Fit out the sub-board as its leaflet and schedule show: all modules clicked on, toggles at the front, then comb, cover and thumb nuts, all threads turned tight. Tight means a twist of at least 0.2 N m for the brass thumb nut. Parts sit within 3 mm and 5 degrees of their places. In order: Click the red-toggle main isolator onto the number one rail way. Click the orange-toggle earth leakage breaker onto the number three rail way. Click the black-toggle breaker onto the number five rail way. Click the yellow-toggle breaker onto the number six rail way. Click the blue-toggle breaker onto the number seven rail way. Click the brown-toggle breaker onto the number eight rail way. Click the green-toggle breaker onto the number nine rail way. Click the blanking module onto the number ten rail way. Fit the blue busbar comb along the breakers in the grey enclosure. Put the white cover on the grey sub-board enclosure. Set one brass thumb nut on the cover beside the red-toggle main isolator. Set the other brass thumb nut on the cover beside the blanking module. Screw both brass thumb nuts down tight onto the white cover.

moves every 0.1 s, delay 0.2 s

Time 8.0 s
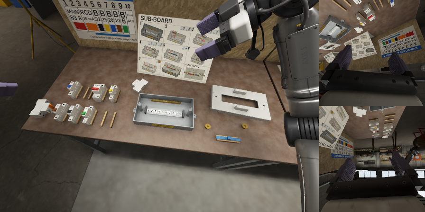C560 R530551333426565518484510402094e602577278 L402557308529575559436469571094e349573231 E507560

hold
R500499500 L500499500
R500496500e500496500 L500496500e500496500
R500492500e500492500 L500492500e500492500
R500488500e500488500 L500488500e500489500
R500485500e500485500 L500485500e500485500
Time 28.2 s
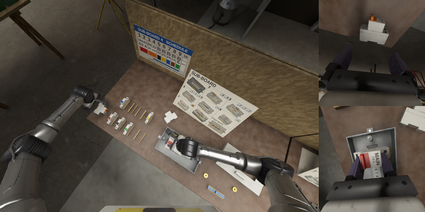C569 R521696267465591522553500585045e614636233 L393694330484599507459500409094e383620252 E500569

R500515500e497502502
R500511500e498501503
R500508501e498501500
R500506500
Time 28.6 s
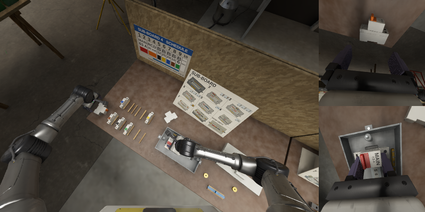C569 R521704267465591522553500585045e611638232 L393693330484599507459500409094e383619252 E500569

R499506501
R499507501 L500500500
R499508501
hold
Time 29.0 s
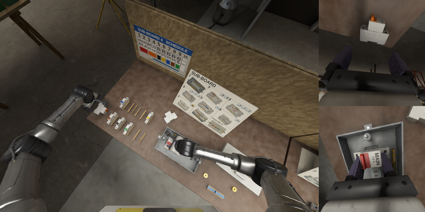C569 R521706267465591521553500585045e610639232 L394694330484599507459500409094e383620252 E500569

R499506502
R499501501
R500496501
R500495501
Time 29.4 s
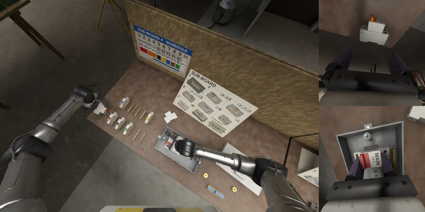C569 R521706267465591522553500585045e610639232 L394694329484599507459500409094e383620252 E500569

hold
hold
hold
R500497500500500500511
R500499500
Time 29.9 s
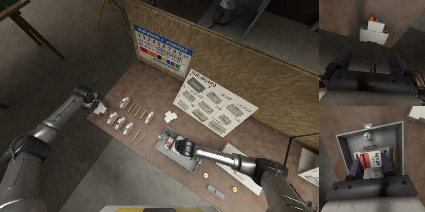C569 R521706267465591522553500585045e611639232 L393693329484599507459500409094e383620252 E500569

R500500500
hold
hold
hold
hold
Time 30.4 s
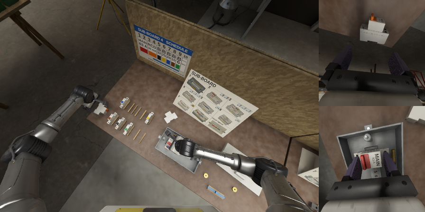C569 R521706268465591522553500585056e611639232 L393694330484599507459500409094e383620252 E500569

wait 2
R500500500
R500495500 L500506500500500498500
R500486500 L500518500498500495500
R501477500 L500528499497500494500
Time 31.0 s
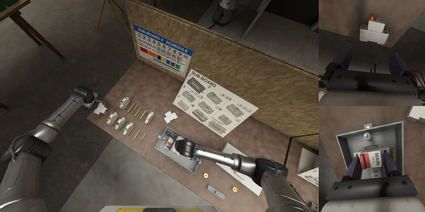C569 R521706267465591522553500585056e611639232 L393694330484599507459500409094e383620252 E500569

R500469500 L501530500498501496500
R499469500 L500523500500501498500
R500476501 L500511500500500499500
R500486501
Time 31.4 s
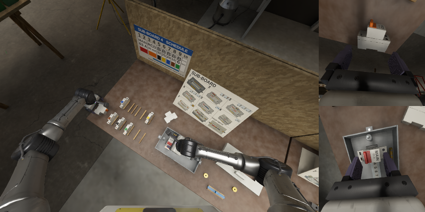C569 R521697267465591522553500585056e613637233 L393704329491600504458500409094e389623254 E500569

R499494500
hold
hold
R500500500
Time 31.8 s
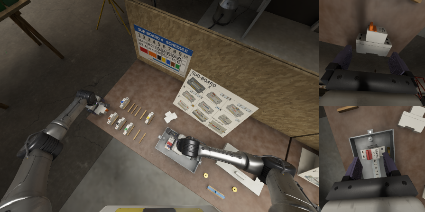C569 R521690267465591522553500585056e614635234 L393707329492600504458500409094e390624255 E500569

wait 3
L500508499
L501515498
L502517498
L500514499
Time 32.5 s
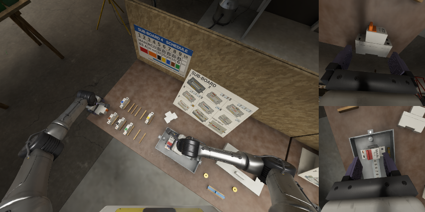C569 R521690267465591522553500585056e615635234 L393709329492600504458500409094e391624255 E500569

L500513500
L500512500500500500481
L500508500
hold
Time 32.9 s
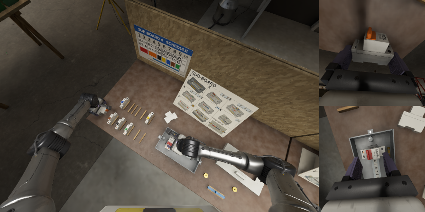C569 R521690267465591522553500585056e615635234 L394715329492600504458500409094e395627257 E500569

L499500501
hold
hold
hold
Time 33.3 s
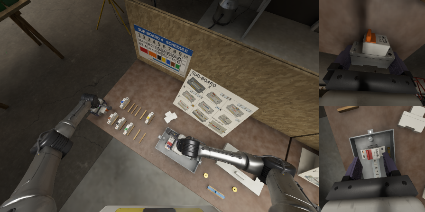C569 R521690267465591522553500585056e615635234 L394716329492600504458500409090e397627258 E500569

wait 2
R499494504496506499500 L500487500
R499488507492512498500 L500472500
R497485509490515498500 L498456501
R498485510490515498500 L501448500500499499500
R499485510490515498500 L512449496502496497500
